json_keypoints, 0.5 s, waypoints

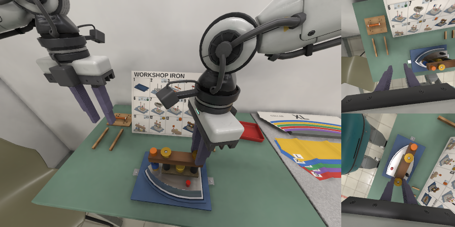R 333 -42 162, 0 0 -100, 96 26 0, 27. L 380 238 221, 0 0 -100, 0 -100 0, 40. Base. Camera 155 10 443, 77 9 -63, 12 -99 0
{"right": {"points": [333.3, -42.6, 281.6, 310.6, -48.6, 161.6, 355.8, -36.2, 161.7]}, "left": {"points": [380.2, 238.2, 340.9, 380.3, 207.9, 220.9, 380.2, 268.2, 220.8]}, "base": [0.0, 0.0, 0.000]}

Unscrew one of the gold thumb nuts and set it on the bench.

{"right": {"points": [333.4, -42.3, 281.6, 331.4, -52.1, 161.6, 335.2, -32.5, 161.6]}, "left": {"points": [380.2, 238.0, 340.9, 380.3, 207.9, 220.9, 380.2, 268.2, 220.9]}, "base": [-0.3, 0.0, 0.000]}
